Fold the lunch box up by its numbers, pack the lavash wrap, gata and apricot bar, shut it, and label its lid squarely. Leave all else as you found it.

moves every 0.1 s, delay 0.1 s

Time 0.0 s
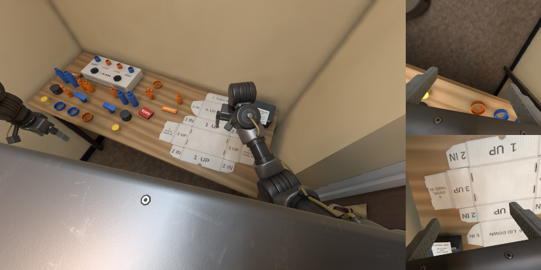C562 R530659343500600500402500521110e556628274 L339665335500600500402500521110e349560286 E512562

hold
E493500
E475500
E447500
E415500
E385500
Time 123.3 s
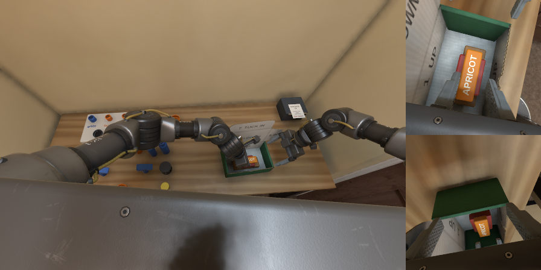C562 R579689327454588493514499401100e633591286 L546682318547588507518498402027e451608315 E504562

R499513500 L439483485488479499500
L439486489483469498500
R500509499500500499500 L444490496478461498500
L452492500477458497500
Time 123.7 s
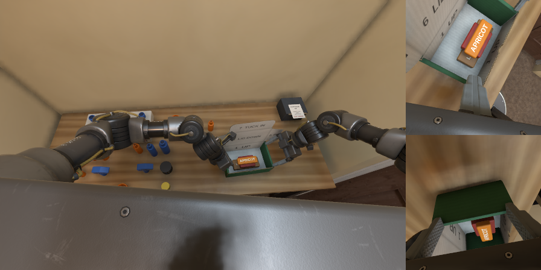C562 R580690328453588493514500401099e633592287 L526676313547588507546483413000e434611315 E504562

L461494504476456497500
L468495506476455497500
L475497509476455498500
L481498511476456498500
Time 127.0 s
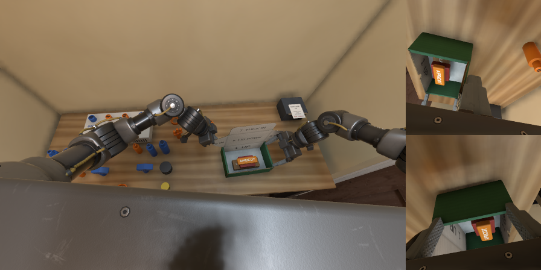C562 R580690327453588493514500401099e633592287 L515672335546588509485497599000e426618307 E504562

R500509499500500499500 L519503481513497502500
L521502488516496502500
L523500494518495502500
L523498499518495502500
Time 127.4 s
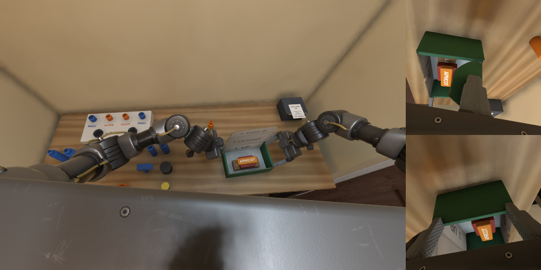C562 R580690327453588493515500401099e633592287 L522673327543585530480477595000e428625298 E504562

L523497506518496502500
L522496514517496502500
L520497521514497501500
L518498525509498500500
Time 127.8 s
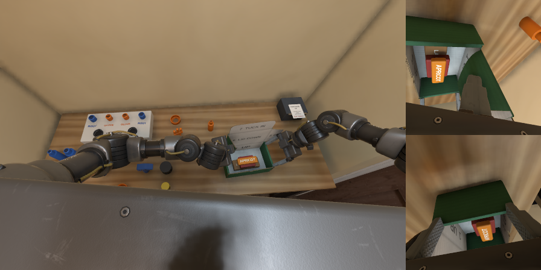C562 R580690328453588493515500401099e633592287 L529672329538578549476457587000e432621305 E504562

L515500527505499500500
L512502526
L507503519
L504502511
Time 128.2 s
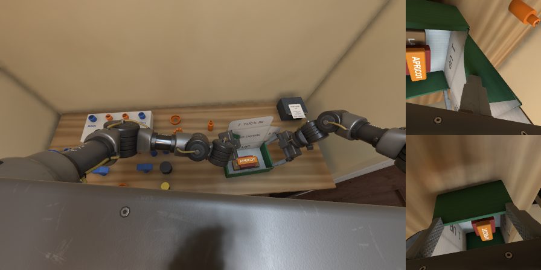C562 R580690328453588493515500401100e633592287 L535672339536574557475449582000e440616311 E504562

hold
hold
hold
L499500483492502499500
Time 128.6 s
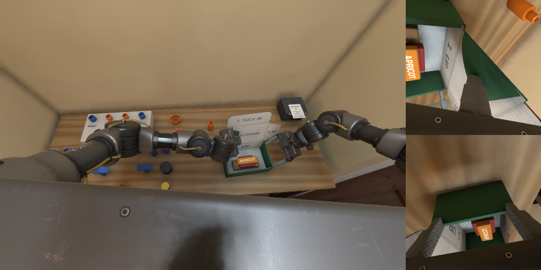C562 R580690327453588493514500401100e633592287 L536672340536574557475449582000e440616311 E504562

L496499465485504498500e487526470
L491500455481505498500e487534457
L487502458481505498500e493532454
L480508463480505498500e494528455
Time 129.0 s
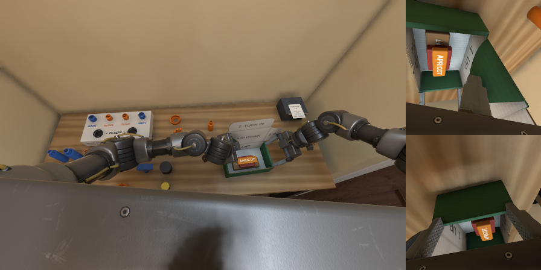C562 R580690327452588493514500401100e633592287 L533672325542583537479469593000e436627296 E504562

L475514471480505498540
L476523486481504498540
L483530500482504499540
L494535507487503499540
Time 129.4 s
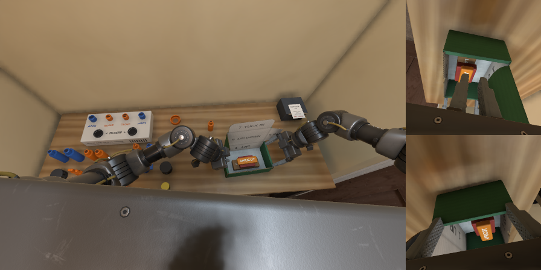C562 R580690328453588493514500401100e633592287 L524679318546588513484494599031e433631289 E504562

R502507500500500499460 L503535507493502500540
R511494504500500499460 L505530503498501500540
R521480510501500498460 L503522502500500500540
R526470523501500499460 L500512501
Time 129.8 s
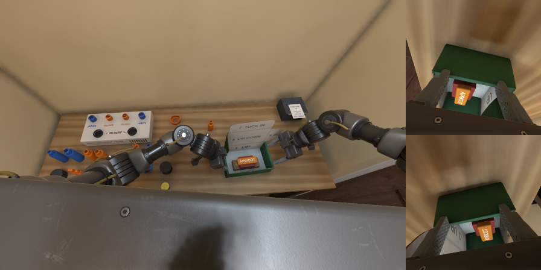C562 R582688328453588493514499401073e632592287 L525689319547588506486500599080e434631288 E504562

R526470532500500499460 L497511499
R523475539500500500460
R522478542500500500463
R514482542
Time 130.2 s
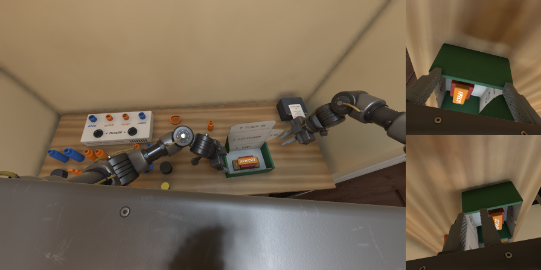C562 R592677340454588494514500401015e633584292 L526690320548587507485500599098e434631288 E504562

R501486541
R480493523
R465498504
R472501494
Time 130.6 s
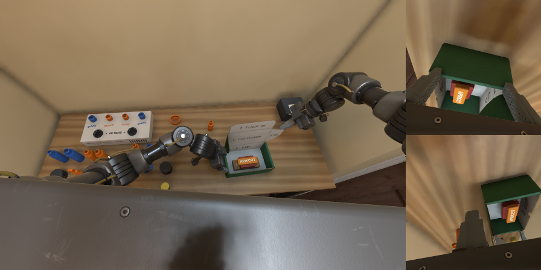C562 R589672352453588493514500401000e624580303 L526690320548587507485500599099e434631288 E504562

R488500497
R500501500
hold
hold
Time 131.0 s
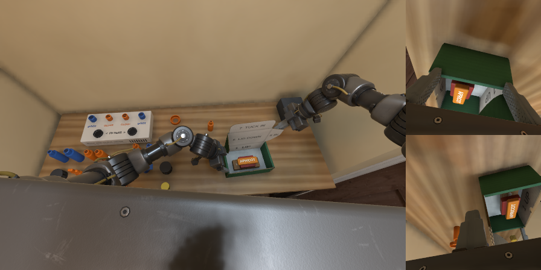C562 R584672351454588493514500401000e625582302 L525690320548587507485500599099e433631288 E504562

hold
hold
R501501501
hold
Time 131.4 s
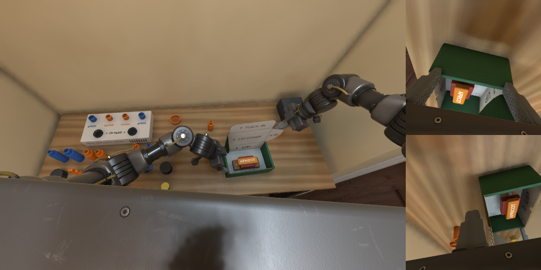C562 R584672351454588493514500401000e625582302 L525690320548587507485500599099e434631288 E504562

hold
hold
R502501485502500500500e518498484
R504502469504501501500
R502503462507502501500
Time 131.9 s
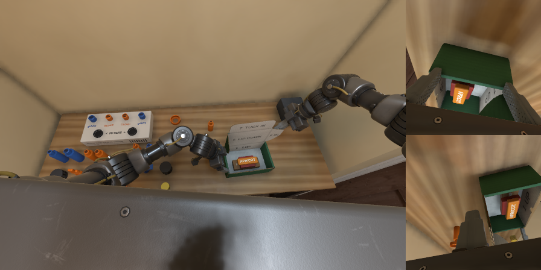C562 R585673347454589495514501401000e631582296 L526690320549587507485500599099e434631288 E504562

R496503469510503502500
R489503477513503503500
R484502482516503503500
R480500488518504503500
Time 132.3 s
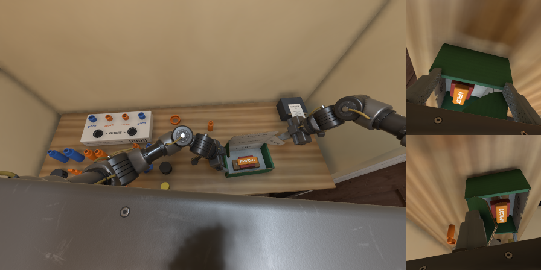C562 R582674337452587510510516402000e641584280 L525690320548587507486500599099e433631288 E504562

R478498492519505504500
R476496500518505504500
R475494507517504504500
R475496513513503503500
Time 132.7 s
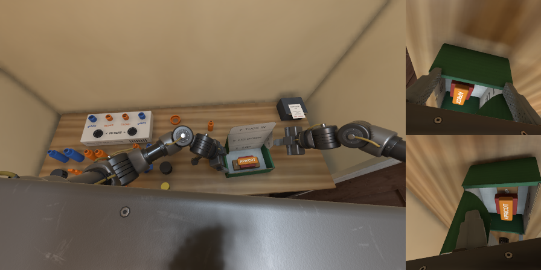C562 R574673335450580534503540409000e645588269 L525690320548587507486500599099e433631289 E504562

R476498517510502503500
R478500522
R482502523
R488503518
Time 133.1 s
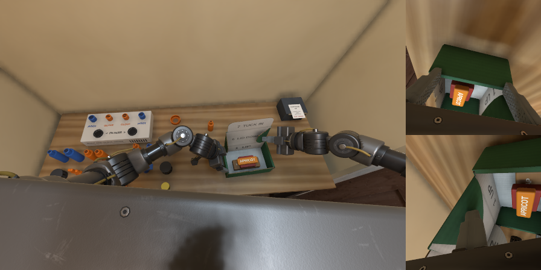C562 R566672341449574544499551414000e641593272 L525690320548587507485500599099e434631289 E504562

R493500507
R494487487498497502500
R493473471496494503540
R491462468495492505540e517475493
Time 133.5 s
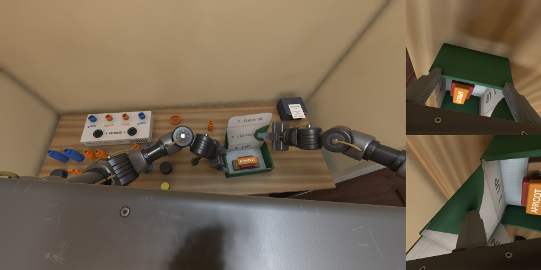C562 R563669340447574541500549413000e642591271 L526690320548587507485500599099e434631288 E504562

R487456473494491505540e515473499
R483452485494491505538e508475509
R481452497493491505500
R480456514493492505500
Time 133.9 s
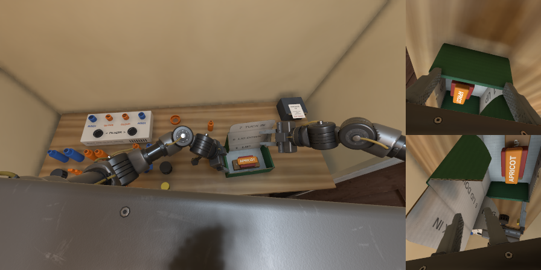C562 R558654331439573531507544410040e646583272 L525690320548587507485500599099e433631288 E504562

R481463525494492505500
R488477522496495503500
R495490511
hold
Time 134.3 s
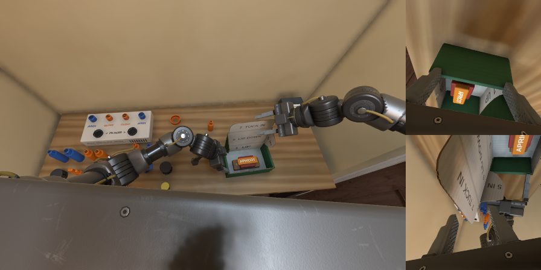C562 R551639338433571519513537408050e643578282 L526690320548587507485500599099e434631288 E504562

hold
hold
hold
hold
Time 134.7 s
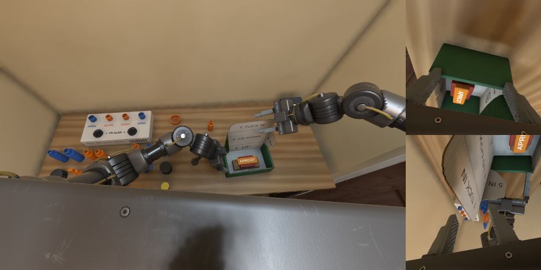C562 R551639338433571519513537408050e642578283 L525690320548587507485500599099e433631288 E504562

R501501502
hold
hold
R500501501
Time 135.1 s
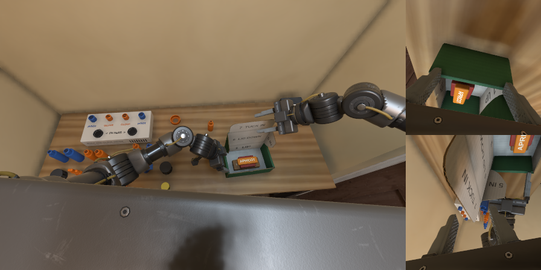C562 R551639338433571519513537408050e642578283 L525690320548587507485500599099e434631288 E504562

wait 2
R497509507497500500484
R493518512494500499500
R486526514
R482528511498500500460
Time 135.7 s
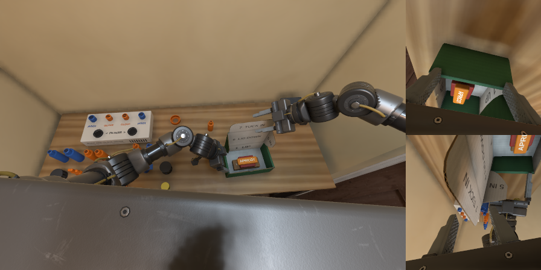C562 R550642340433572517513534407043e640580286 L525690320548587507485500599099e433631289 E504562

R486520505499500500466
hold
R499502501
R500501503504500501500
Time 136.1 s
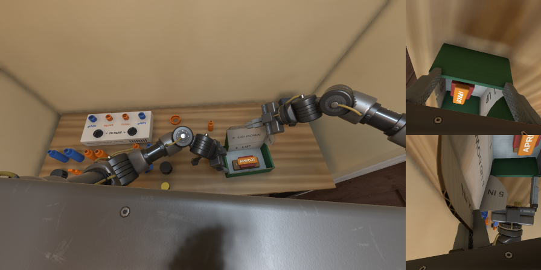C562 R545649342433573514514531406002e634585290 L525690320548587507485500599099e433631288 E504562

R499504504516500503500
R498507505529500505500
R498511506538500506500
R498514508540500507500e504532458
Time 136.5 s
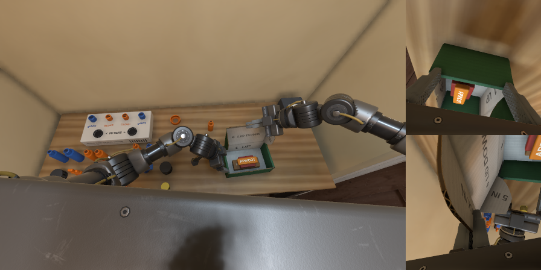C562 R545651343431565531513554417002e638591279 L525690320548587507485500599099e434631288 E504562

R497517511541500507500
R497519511539501506500
R497520511538501506500
R498521510537501505500
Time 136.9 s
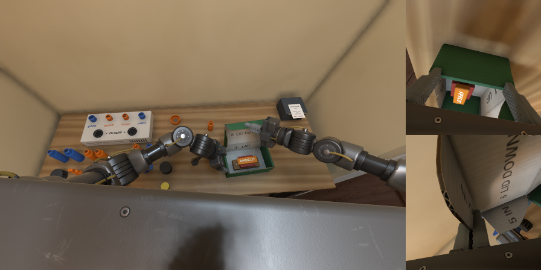C562 R544657347426532559506591459002e634606267 L525690320548587508485500599099e433632288 E504562

R498520510533502504500
R499518508528502503500
R499513505518502502500
R500508502507502501540
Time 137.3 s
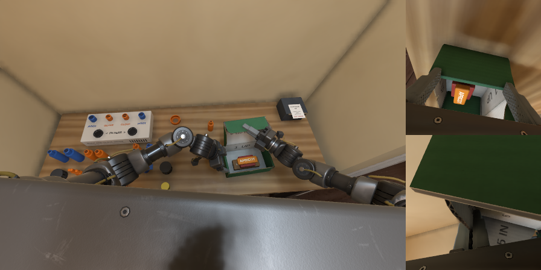C562 R544662350424501565500600498002e623617265 L525690320548587508485500599099e433632288 E504562

R501497496489503498540
R503487488474502496540
R508476477465502495537
R513471468462501495500e553443496
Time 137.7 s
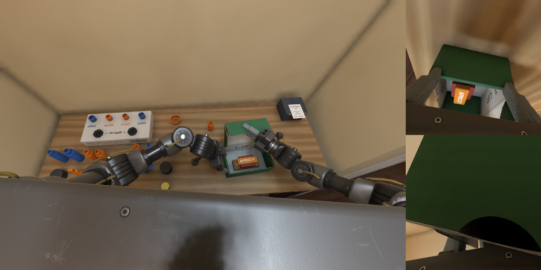C562 R544661348425507566501600491028e627615263 L526690320548587508485499599099e434632288 E504562

R518464461464500495500
R519456464468499495518
R508448487473499496500
R494445516478500497500
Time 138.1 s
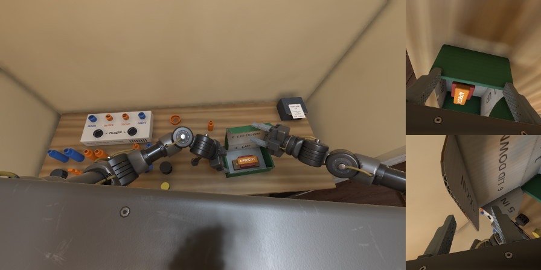C562 R550648334427542555508584446064e645592261 L525690320548587508485499599099e433632288 E504562

R488465537481502496500
R491490543481503493500
R495517538481505491500
R498529529483505490500
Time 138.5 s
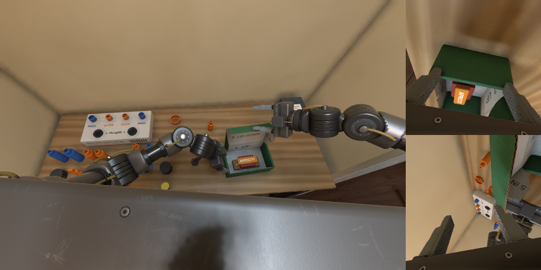C562 R547634345433562541511563423065e641582282 L526690320548587508485499599099e434632288 E504562

R499525516489503493500
R500511507
hold
R501501500
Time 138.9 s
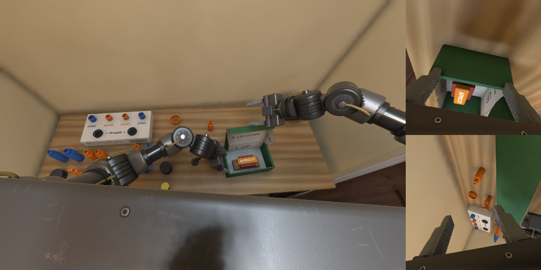C562 R546642351440572534513551415065e636583289 L526690320548587508485499599099e434632288 E504562

hold
R500501500
R500500496500499500500
R502504487498499498500
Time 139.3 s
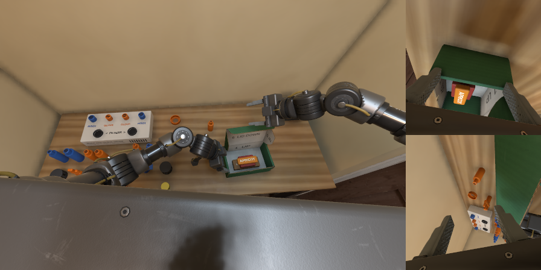C562 R546642351440572535513551415065e636583289 L525690320548587508485499599099e433632288 E504562

R504512476495501496500
R505520467492503494500e504500495
R506524460492503493500e505501492
R507527458493502494500
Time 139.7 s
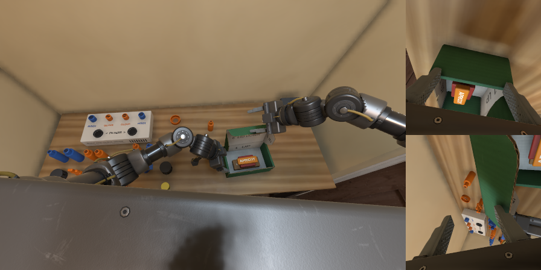C562 R547646342444577531514546412065e638583287 L525690320548587508485499599099e433632288 E504562

R507535458493501496500
R506542462492501497500
R505545471492500498500
R504546481493500499500
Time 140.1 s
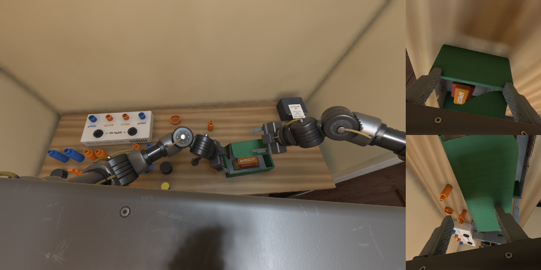C562 R550661325450583524515535407065e639589281 L525690320548587508485499599099e433632288 E504562

R502543492494500499500
R500537499495500499500
R500531503495500499500
R500528501494500499500
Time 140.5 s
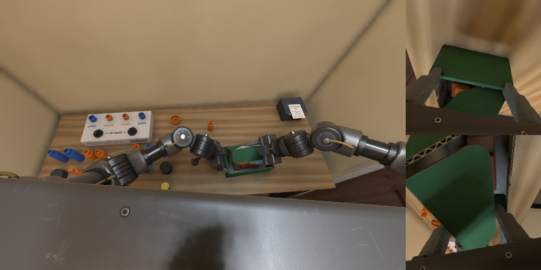C562 R551676321451586517515528405067e635595280 L525690320548587508485499599099e433632288 E504562

R501523498494500499500
R502520494492500498500
R503516490490500498500
R503512487488500498500
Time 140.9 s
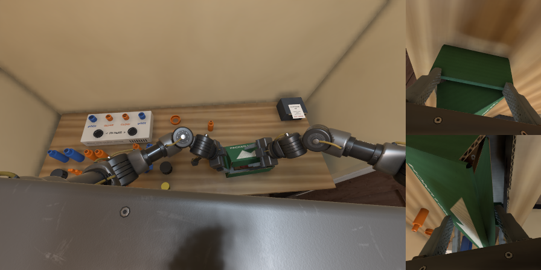C562 R551683320452587511516521403066e632598282 L525690320548587508485499599099e433632288 E504562

R504510480487500498497e495499510
R504510476486500498500
R504510476487500498500
R503508484491500498500
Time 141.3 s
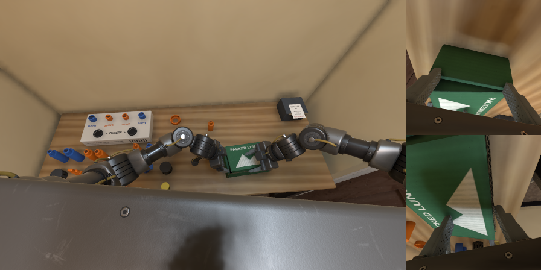C562 R552686314454589500516508402066e631597284 L526689320548587508485499599099e434632288 E504562

R502508488494500499500
R502507493
R501504497498500500500
hold
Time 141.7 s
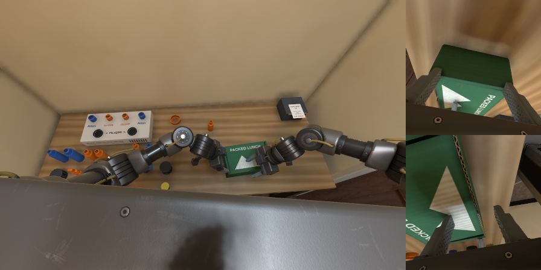C562 R553689309455589493515500401064e630598284 L526690320548587508485499599099e434631288 E504562

hold
R513489509502500498496 L505489502499500500460
R526477521506502497500 L512472508501500497460
R540477536512503496500 L529465520503499491460
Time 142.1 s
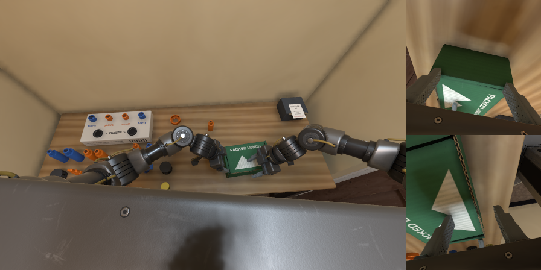C562 R557684312457590496515503401061e633595283 L527685321550586508485499599088e435631289 E504562

R547488540514504495500 L537476526505498487460
R550496543515504495500 L529488520504499489460
R550497545516504495500 L512496509502500495460
R551497545516504494500 L501499502500500499460
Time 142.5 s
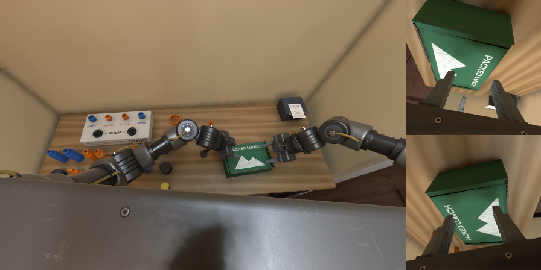C562 R575681328463591516510521403060e639589278 L537679328560579512484497599044e438630291 E504562

R551497545516505494500 L499500500500500500471
R550497543516505495500e508492491
R551498543517504495500
R552497544517504495500
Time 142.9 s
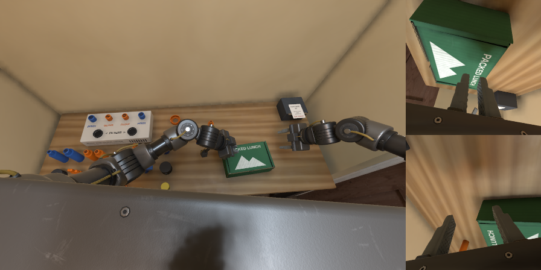C562 R596680346471588538507541409060e643586274 L537679328560579512484497599015e438630291 E504562

R551498544516504495500
R549497544516505495500
R550497545517505495500
R550497544517504495500
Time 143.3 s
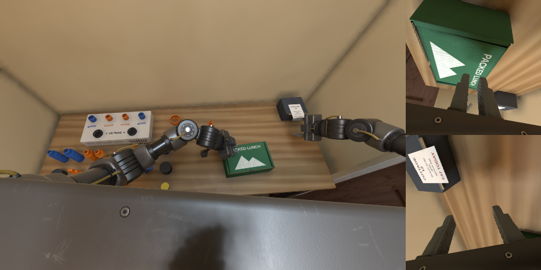C562 R616679364479579558505560420060e643587274 L537679328560579512484497599015e438630291 E504562

R547498541515504496500
R530499527510503497500
R513500511
hold
